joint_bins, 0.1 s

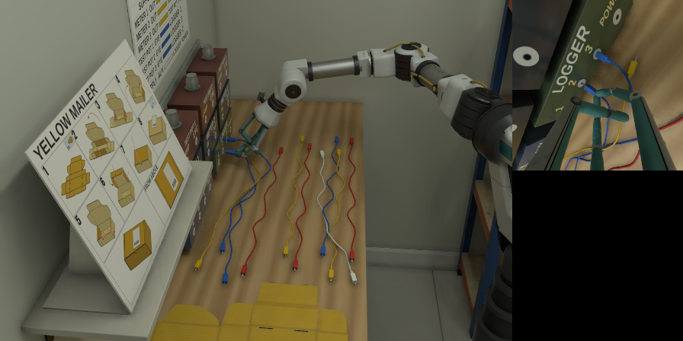R joints 111 98 -109 83 -98 47 11, 550 -715 47, 56 -23 -79, -73 31 -61, 33, tips 0 53 154, 0 3 195, -12 5 199. Torso joints 258. Base. Camera 891 946 1038, -20 -82 -53, -97 25 -3

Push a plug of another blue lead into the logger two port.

128 128 129 128 128 129 128 62 128 128 128 128 128 128 128 128 128 128 128 128 128
